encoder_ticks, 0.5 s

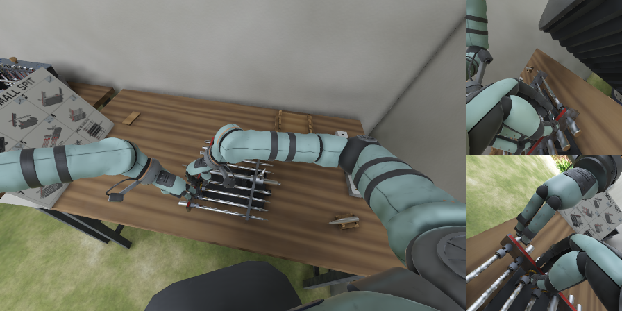R joints 57 40 -62 109 79 -66 25, 416 -7 114, 0 0 -100, 36 93 0, 13, tips 12 27 104, 17 52 105, 4 52 105. L joints 78 53 -89 108 128 -45 -58, 377 44 124, 10 -15 -98, 46 89 -9, 17, tips 13 -24 104, 18 -54 105, 3 -54 105. Torso joints 291. Base. Camera 111 -20 613, 60 -17 -78, -25 -97 2
2700,2509,1341,3293,2946,1294,2333,13,12,27,104,17,52,105,4,52,105,2935,2649,1040,3281,3507,1538,1391,17,13,-24,104,18,-54,105,3,-54,105,291,0,0,2048

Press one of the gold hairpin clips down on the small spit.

2699,2508,1340,3292,2946,1295,2332,13,13,27,105,17,52,106,4,52,106,2925,2609,1036,3239,3498,1548,1382,17,13,-24,104,18,-54,105,3,-54,105,291,0,0,2048
